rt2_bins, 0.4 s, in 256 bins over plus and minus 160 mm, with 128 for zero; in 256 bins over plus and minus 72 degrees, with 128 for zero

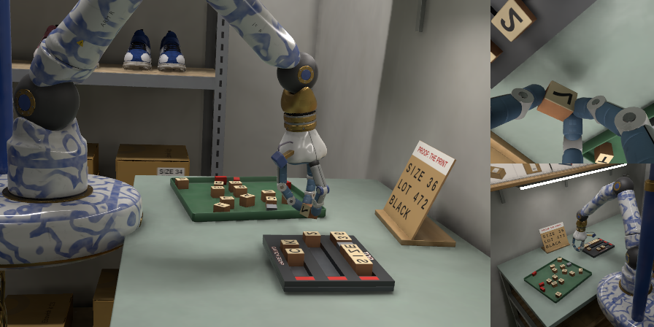R 538 -35 63, 14 7 -99, -36 93 2, 19, tips 0 -35 145, 7 5 146, -7 5 146. Base. Camera 259 -1115 372, 14 97 -21, 99 -14 5

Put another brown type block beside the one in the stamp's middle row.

0 134 132 128 118 153 63 248 128 128 128 128 128 128 128 128 128 128 128 128
